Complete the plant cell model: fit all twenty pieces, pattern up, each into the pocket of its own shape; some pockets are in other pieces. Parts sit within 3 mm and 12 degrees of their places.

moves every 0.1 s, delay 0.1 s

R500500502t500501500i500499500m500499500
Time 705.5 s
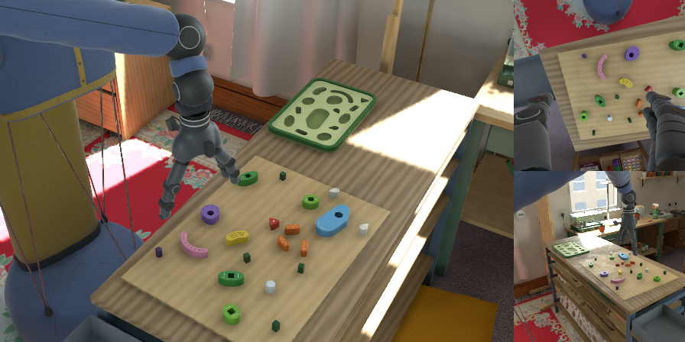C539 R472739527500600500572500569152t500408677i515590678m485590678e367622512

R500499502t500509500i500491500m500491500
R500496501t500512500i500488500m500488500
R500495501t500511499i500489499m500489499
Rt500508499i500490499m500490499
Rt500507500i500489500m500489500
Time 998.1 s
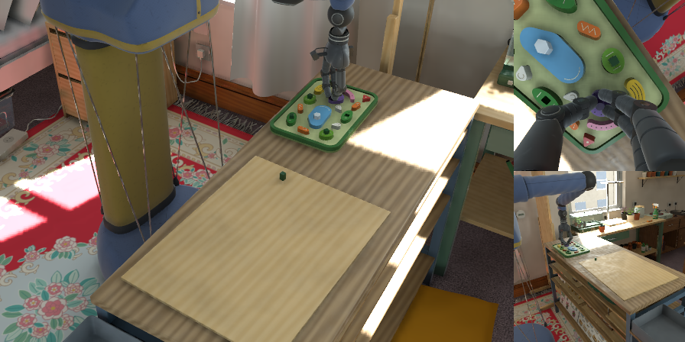C539 R562784700500600500474500597004t500485677i515507677m485515678e518655612

hold
Rt500502500m500497499
Rt500499500m500501500
Rt500498500i500502500m500502500
Rt500497500i500504500m500503500
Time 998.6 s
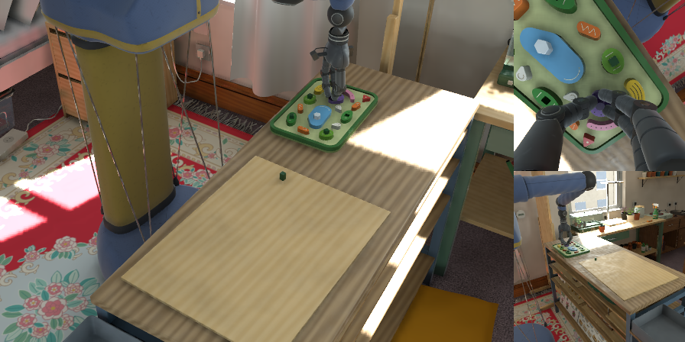C539 R562784700500600500474500597004t500485677i515507677m485516679e518655612

Rt500496500i500505500m500504500
Rt500494500i500510501m500507500
Ri500509501m500507500
Rt500497500i500508501m500506500
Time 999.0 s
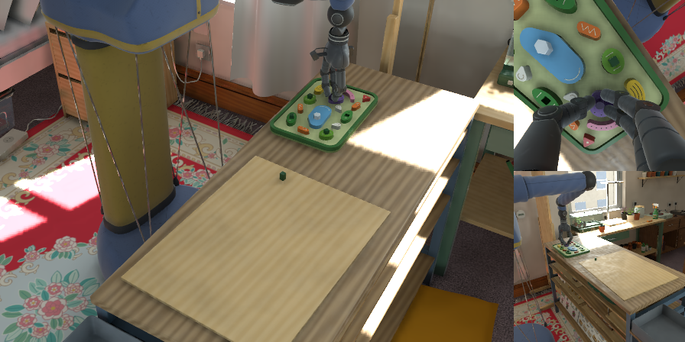C539 R562784700500600500474500597013t500481677i515512677m485520678e518655612

hold
hold
R499500501
R499499501
R500495500m500498500
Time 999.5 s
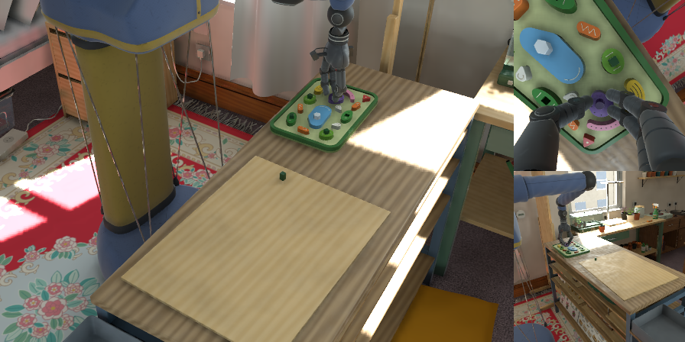C539 R562784700500600500474500597023t500478677i515520678m485525678e518655612

R500488500m500496500
R497484495m500496500
R492483486500501500500m500497500
R487487475500503500500
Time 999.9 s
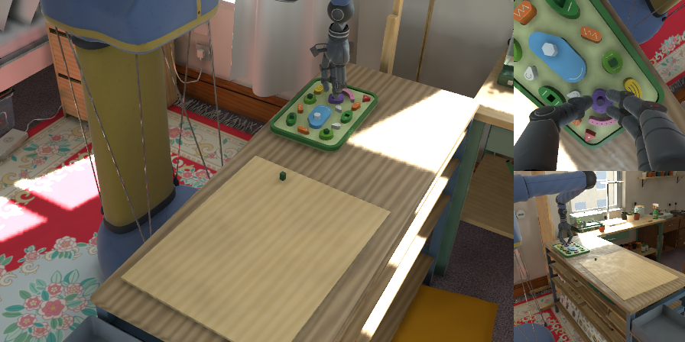C539 R561779699501600500474500597021t500478677i515520678m485522678e517652610

R483493465500504500500
R479497458500506501500e472490460
R476499452500507501500e467490457
R474500447500508501500e461490453
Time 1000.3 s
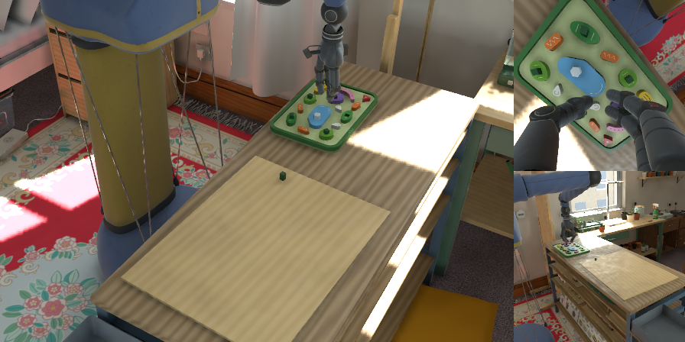C539 R555775685501600500480500598021t500478677i515520678m485521678e508649597

R472501444500508501500e457493453
R472501442500508500500e452493452
R471502442500509500500e450493455
R471501442499509501500e449493458
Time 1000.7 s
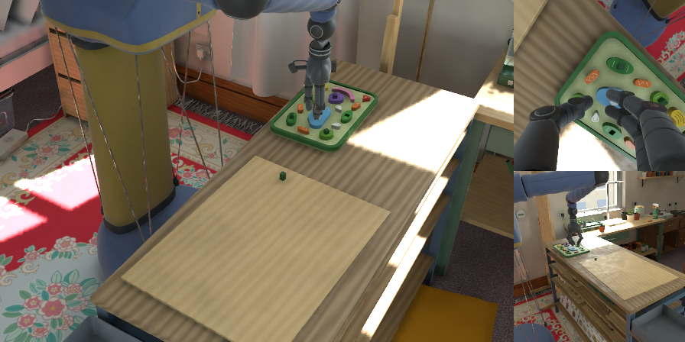C539 R544775660501600501491500600021t500478677i515520678m485521678e491648577

R472501443499508501500e449493463
R473501444499508501500e447492465
R474500447500508501500e449493470
R477500453500507501500e452493474
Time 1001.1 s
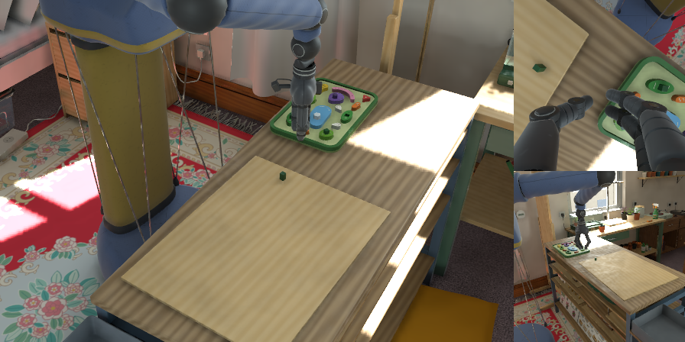C539 R532775635500600500504500600021t500478677i515520678m485521678e469646560

R479501458499507500500
R481502463499506500500
R484502468499504500500
R487504473499503501500
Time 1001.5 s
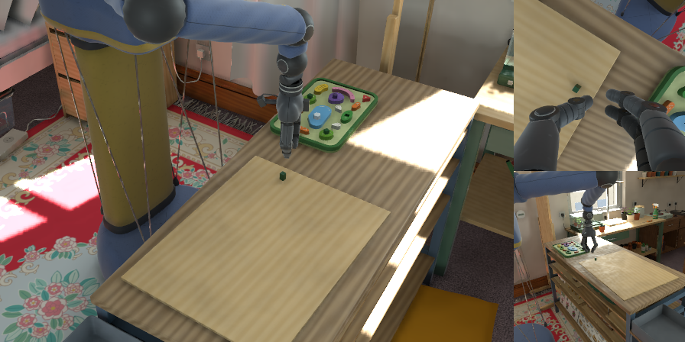C539 R523775616500600500514500599021t500478677i515520678m485521678e451646550

R489507479e479497492
R493509486e485498494
R497510494e493501497
R499508500e496501498
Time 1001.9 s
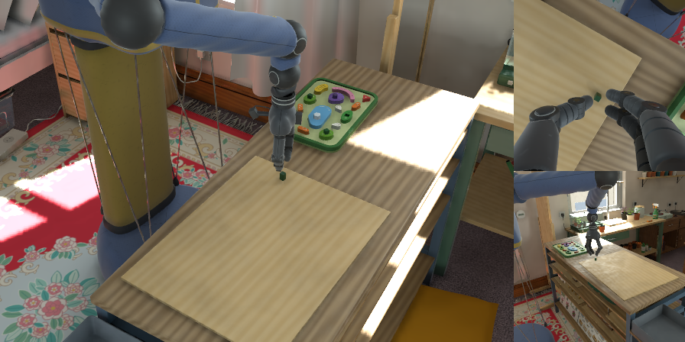C539 R518778606499600500517500599021t500478677i515520678m485521678e442647546

R500505502e496499498
Re497497499
R500500501500500500500
hold
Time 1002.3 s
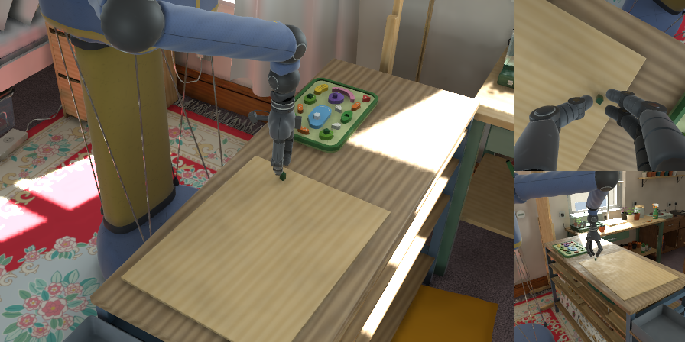C539 R518780605499600500517500599021t500478677i515520678m485521678e442649546

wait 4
R500500502
hold
hold
R500501502t500501500m500499500
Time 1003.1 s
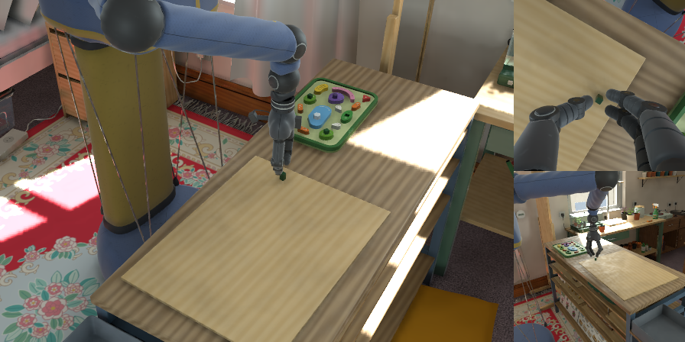C539 R518780606499600500517500599021t500478677i515520678m485521678e442649546

R500506502
R500511502500501499500
R500513501
R500512501
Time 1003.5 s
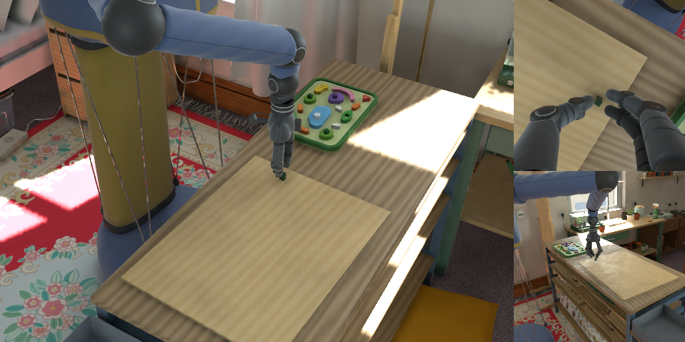C539 R518783606500600500517500598019t500479677i515520678m485520678e443650546

R500510501
R500507501
hold
R499501502
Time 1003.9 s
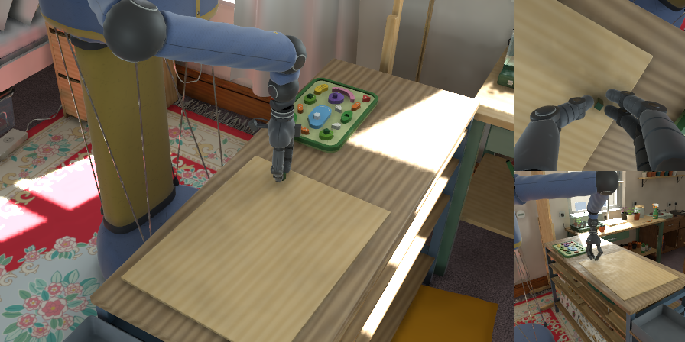C539 R519787606500600500518500598019t500479677i515520678m485520678e443653546

hold
hold
hold
Rt500506500i500495500m500495500
hold
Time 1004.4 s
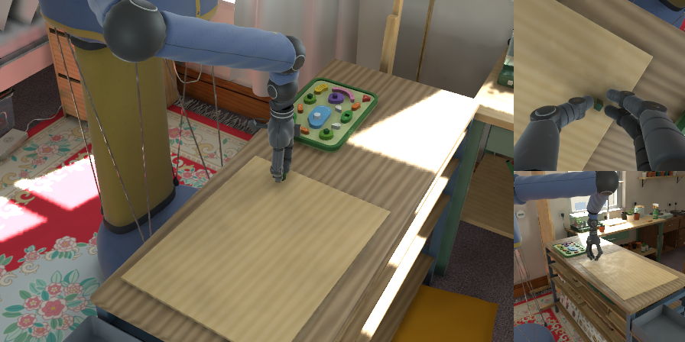C539 R518787606500600500518500598019t500479677i515520678m485520678e443654546

Rt500506500i500495500m500495500
Rt500506500i500495500m500495500
Rt500506500i500495500m500495500
R500501501t500501500i500495500m500500499
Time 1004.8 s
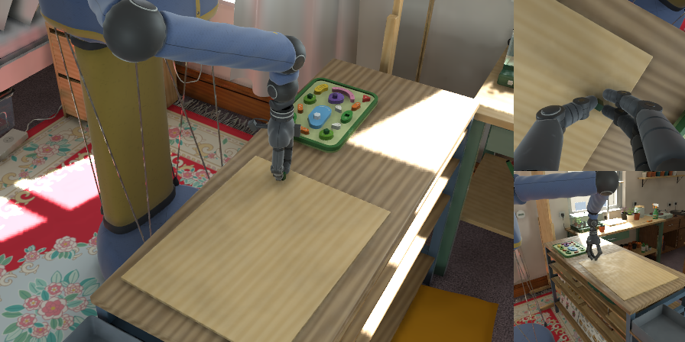C539 R518787606500600500518500598006t500486677i515514678m485515678e443654546

Ri500495500m500500499
Ri500495500
Rt500506498i500499499m500496499
Rt500509497i500498498m500494499
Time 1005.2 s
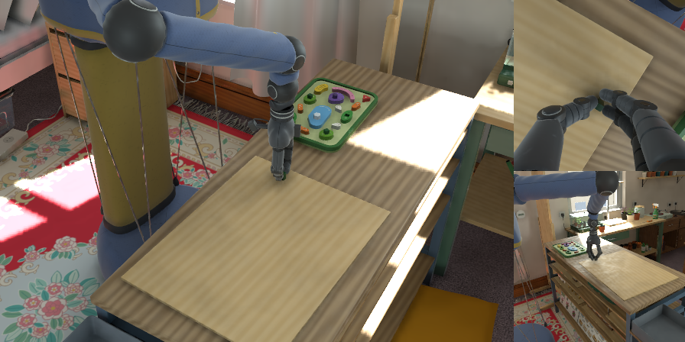C539 R518787606500600500518500598004t500486677i515508678m485516678e443654546

hold
Rt500506498m500493498
Rm500492497
Rt500504498
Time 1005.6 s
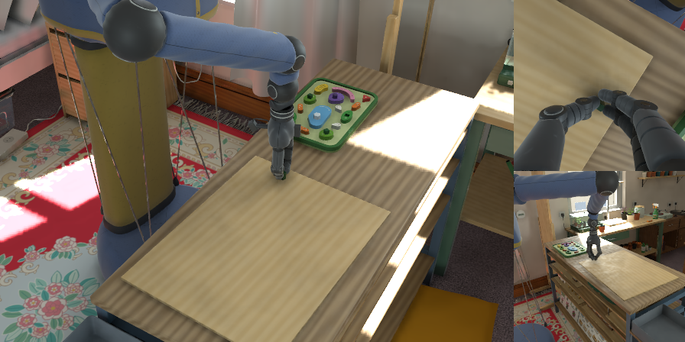C539 R518787606500600500518500598000t500489677i515507676m485516679e443654546

hold
R500496501
R500489501e498486501
R502482504
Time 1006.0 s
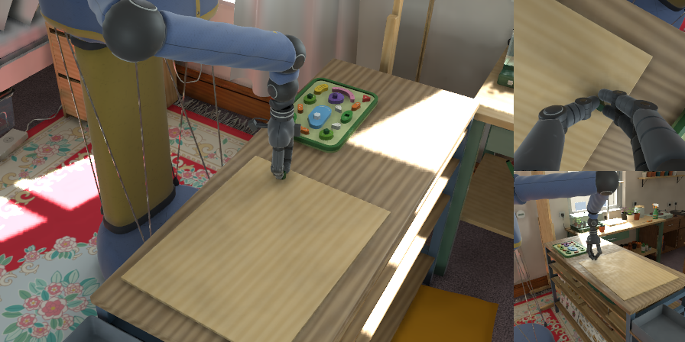C539 R518785606500600500518500598000t500489677i515507676m485516678e443653546

R505477509
R511478517499498500500
R519482527499497500500
R526491536500496501500e537489517
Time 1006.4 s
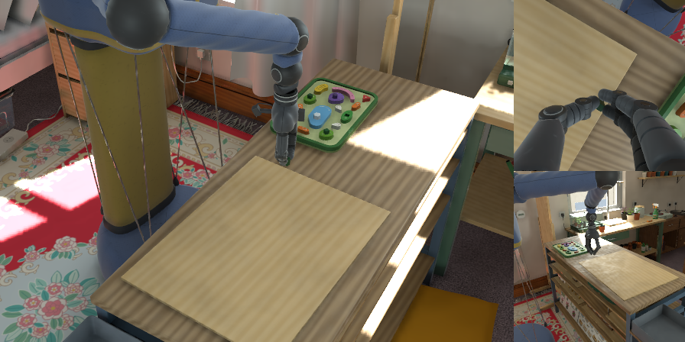C539 R522776611501600500516500599000t500489677i515507676m485516678e445647547

R532496543500495501500e544492521
R535499548500494500500e548495526
R537500552500493500500e551498530
R537500552500493500500e550498532
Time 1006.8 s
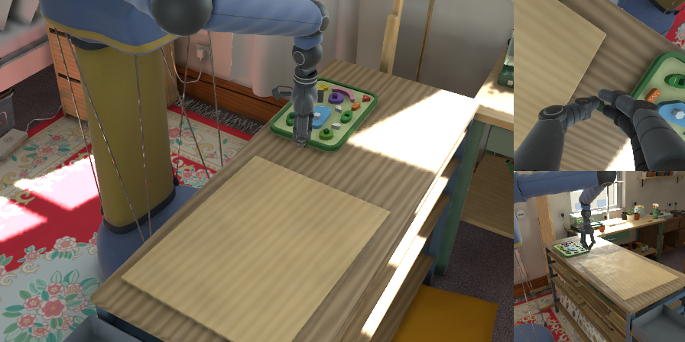C539 R535775629500600500508500600000t500489676i515507676m485516678e465645557

R538500553500493500500e549499535
R537501553500493500500e545500535
R534501549500494499500e539499534
R532499545500494499500e536498535
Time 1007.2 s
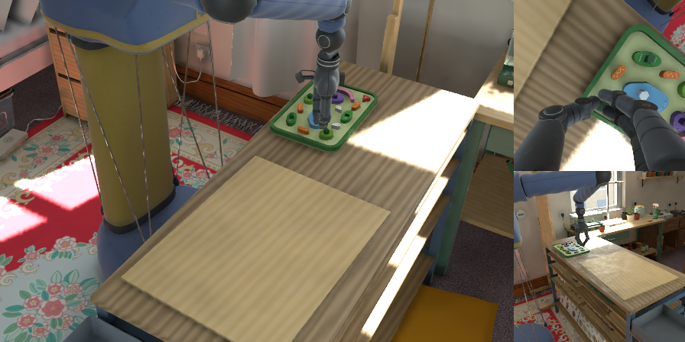C539 R551775651499600500498500600000t500489676i515507676m485516678e487647573

R528500540500495500500e530497531
R525501535500496500500
R523502531500496499500
R518504527
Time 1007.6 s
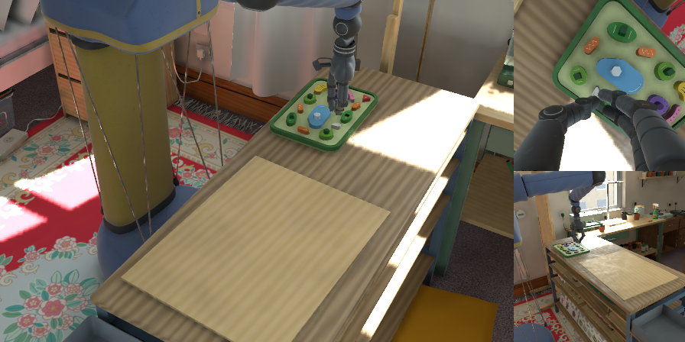C539 R563774667499600499491501600000t500489676i515507676m485516678e501647588

R514505522
R511506516500499499500
R506508509
R502508504
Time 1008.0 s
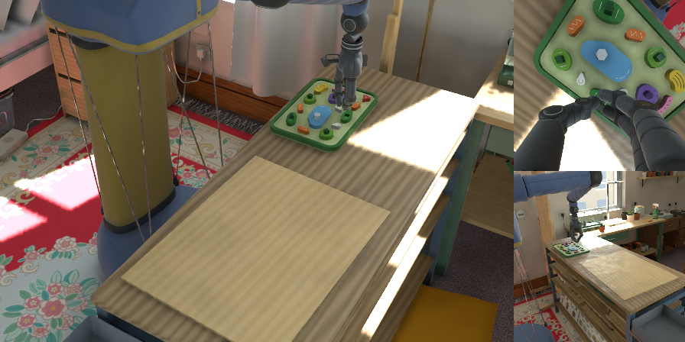C539 R568777676500600499488500599000t500489676i515507676m485516678e508650596

R500505501
R500502501
hold
hold
hold
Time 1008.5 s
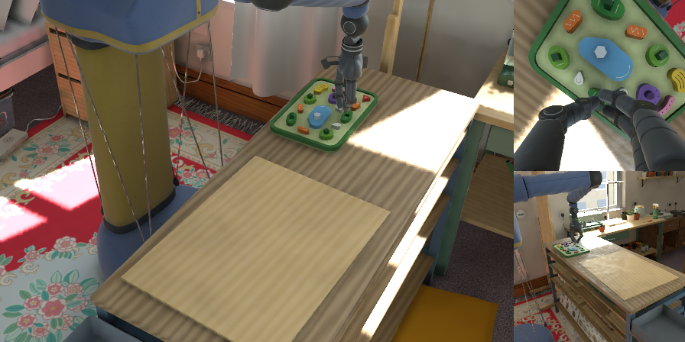C539 R568778676500600500488500599000t500489676i515507676m485516678e509651597

R500502501
R500505501
R500506501
R500507501500501500500
R500507501
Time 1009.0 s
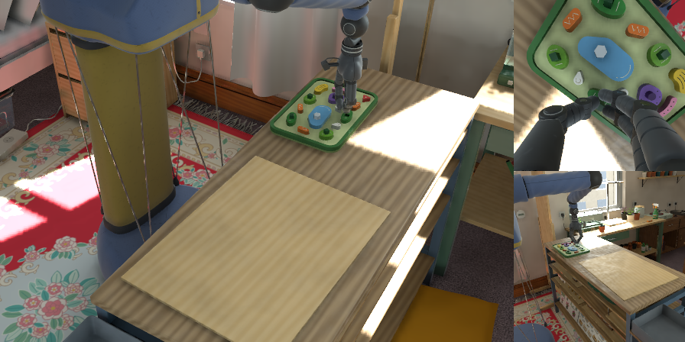C539 R569780676500600500488500599000t500489676i515507676m485516678e509653597

R500506501t500504499m500491497
R500505501
R500505501
R500505501
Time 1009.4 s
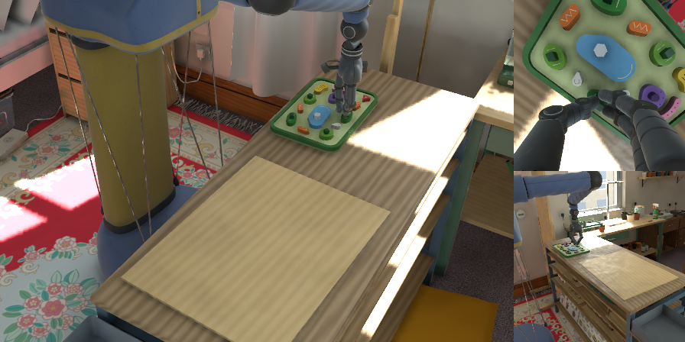C539 R569782676500600500489500599000t500488677i515507676m485515678e509654597

R500504501e500495500
R499505501
R500505502500500500500
R500504502
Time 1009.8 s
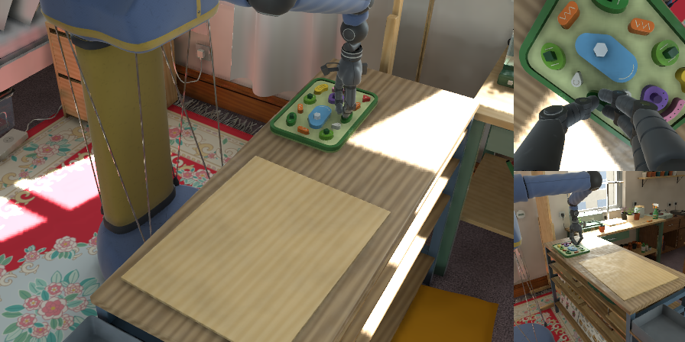C539 R569784676500600500489500599000t500488677i515507676m485515678e509655598

R500501501
hold
hold
R499501502
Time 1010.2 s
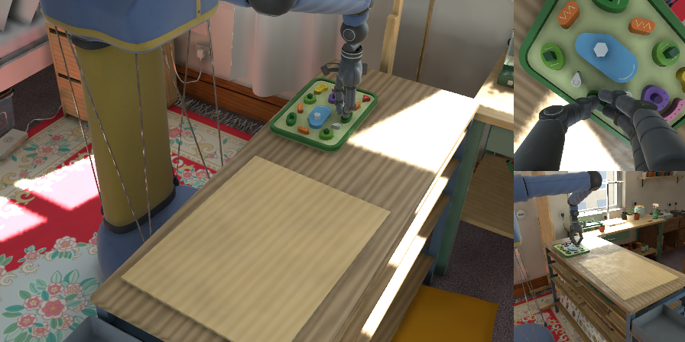C539 R569784676500600500489500599000t500488677i515507676m485515678e509655598

hold
hold
Rt500502499m500496499
Rt500500499m500499500
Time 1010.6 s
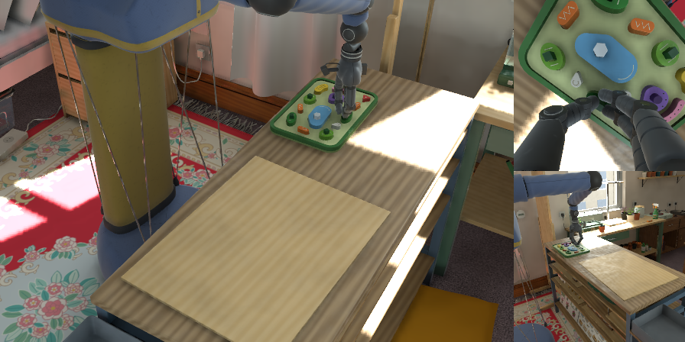C539 R569784676500600500489500599000t500488677i515507676m485515678e509655598

Rt500498500i500502500m500501500
Rt500497500i500503500m500503500
Rt500496500i500505500m500504500
Rt500490500i500509501m500508500
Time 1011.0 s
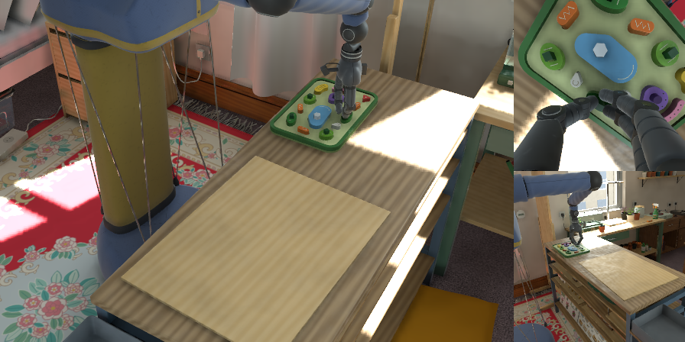C539 R568784676500600500489500599005t500486677i515509676m485517679e509655597

Rt500481499i500518501m500518499
Rt500478499i500518501m500521499
Rt500485499i500513501m500515499
Rt500497500m500502500
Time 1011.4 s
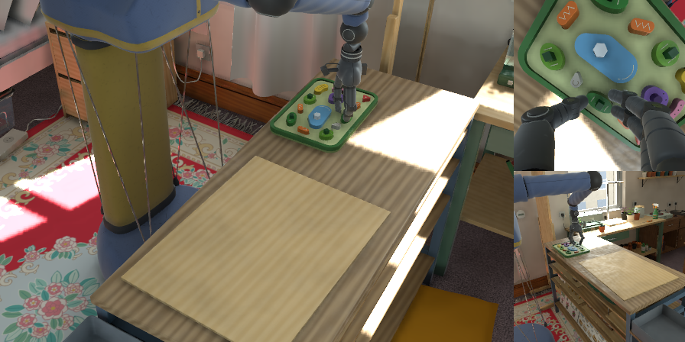C539 R568784676500600500489500599042t500466676i515526677m485535678e509655597

R500498501t500503500m500494500
R500494501
R500488501t500503500i500501500
R500480502
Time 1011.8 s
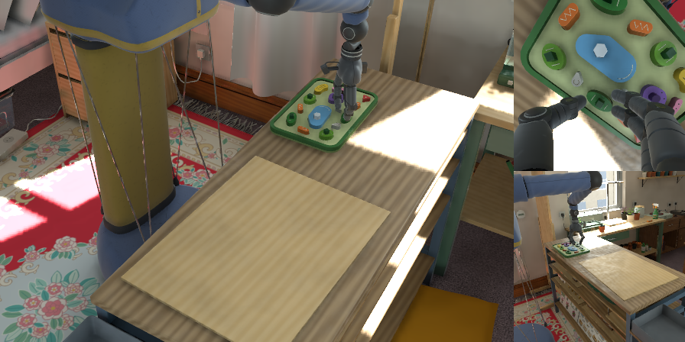C539 R569782676500600500489500599042t500467676i515529678m485532678e509654597

R500471502
R500464502
R500460501e495459502
R500460502e495447507
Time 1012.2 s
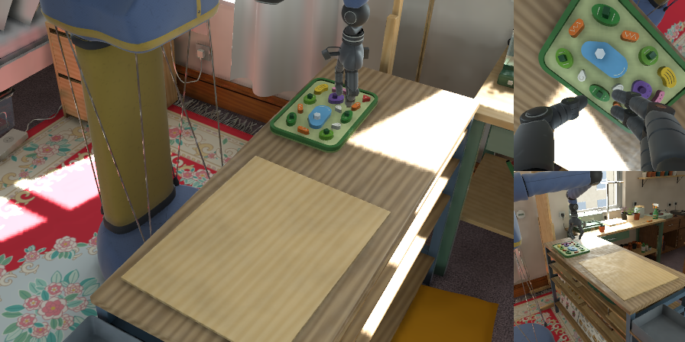C539 R569769676500600500489500599040t500468676i515530678m485531678e507647596

R500463503e494454506
R500470502e493470501
R500479500e494482499
R500487501e496488499
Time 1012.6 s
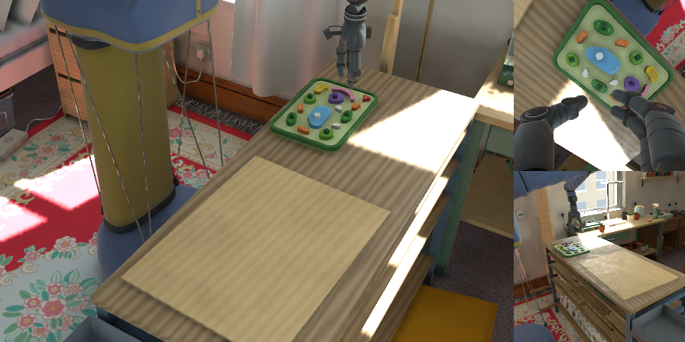C539 R569754676500600500489500599040t500468676i515530678m485531678e505630598

R500494502e498492500
R500498502
hold
hold
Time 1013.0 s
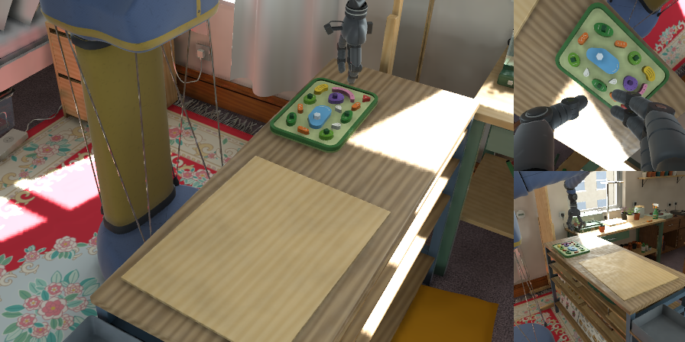C539 R569751676500600500489500599040t500468676i515530678m485531678e505628598

hold
hold
hold
hold
